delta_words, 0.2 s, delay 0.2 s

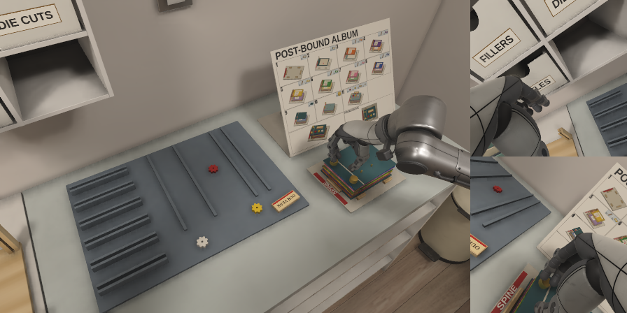R 275 605 537, 2 100 1, -62 0 78, 31, tips 15 27 134, 26 74 136, 7 74 135, -11 44 71. L -336 307 265, 0 100 0, 65 0 -76, 104, tips 9 10 133, 25 -112 135, 7 -113 135, -11 -113 131. Base. Camera 1473, 0 74 67, 100 0 0

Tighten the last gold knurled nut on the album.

R right 17 up 1 near 27 tipnear 1 ccw 43 tipleft 1 open 1t500500500i500500500m500500500r500500500 L away 1 B500500500
